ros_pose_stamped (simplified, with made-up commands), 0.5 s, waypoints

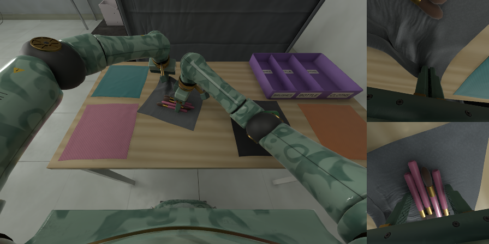R 573 12 18, 7 20 -98, -93 37 2, 66. L 721 88 51, 37 0 -93, 9 100 4, 3. Base. Head 0 57. Camera 187 0 463, 54 0 -84, 0 -100 0
right_pose: {position: {x: 0.5730, y: 0.0117, z: 0.0179}, orientation: {x: -0.555, y: 0.825, z: 0.067, w: 0.085}}
right_gripper: {position: 0.0660}
left_pose: {position: {x: 0.7209, y: 0.0884, z: 0.0507}, orientation: {x: 0.047, y: 0.981, z: 0.010, w: 0.188}}
left_gripper: {position: 0.0027}
base: {forward: 0.0000, left: 0.0000, turn_left: 0.000}
head: {pan: -0.002, tilt: 0.999}

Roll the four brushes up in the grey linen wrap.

right_pose: {position: {x: 0.5723, y: 0.0107, z: 0.0330}, orientation: {x: -0.555, y: 0.825, z: 0.067, w: 0.085}}
right_gripper: {position: 0.0659}
left_pose: {position: {x: 0.7282, y: 0.0894, z: 0.0255}, orientation: {x: 0.047, y: 0.974, z: 0.012, w: 0.222}}
left_gripper: {position: 0.0033}
head: {pan: -0.005, tilt: 0.998}
